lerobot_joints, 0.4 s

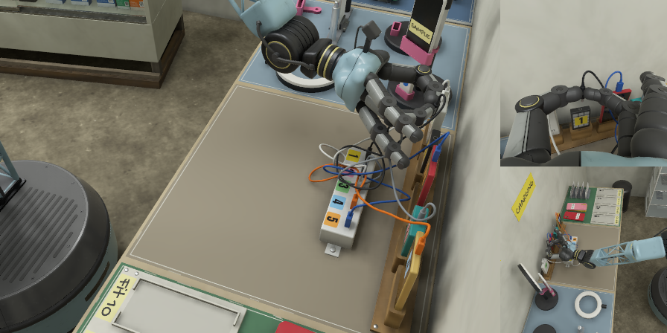R joints -32 70 -32 78 44 -41 93, 1092 97 180, 96 -26 -7, -27 -96 -4, 1, tips 0 -14 159, 30 105 171, 0 10 161, -30 108 170. Torso joints 522. Camera 1022 -598 721, -23 64 -73, 94 33 -1
{"j1.pos": -31.8, "j2.pos": 69.6, "j3.pos": -32.2, "j4.pos": 78.1, "j5.pos": 44.5, "j6.pos": -40.9, "j7.pos": 92.7, "grip.pos": 1, "thumb_x.pos": 0.0, "thumb_y.pos": -14.4, "thumb_z.pos": 158.7, "index_x.pos": 30.3, "index_y.pos": 104.8, "index_z.pos": 171.4, "middle_x.pos": 0.0, "middle_y.pos": 9.7, "middle_z.pos": 160.9, "ring_x.pos": -30.3, "ring_y.pos": 108.3, "ring_z.pos": 169.6, "t1.pos": 522.5}

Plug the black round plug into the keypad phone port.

{"j1.pos": -31.0, "j2.pos": 73.7, "j3.pos": -32.7, "j4.pos": 74.2, "j5.pos": 44.5, "j6.pos": -44.0, "j7.pos": 92.3, "grip.pos": 0, "thumb_x.pos": 0.0, "thumb_y.pos": 3.7, "thumb_z.pos": 146.8, "index_x.pos": 30.3, "index_y.pos": 102.8, "index_z.pos": 172.4, "middle_x.pos": 0.0, "middle_y.pos": -18.2, "middle_z.pos": 141.0, "ring_x.pos": -30.3, "ring_y.pos": 105.3, "ring_z.pos": 171.6, "t1.pos": 522.3}
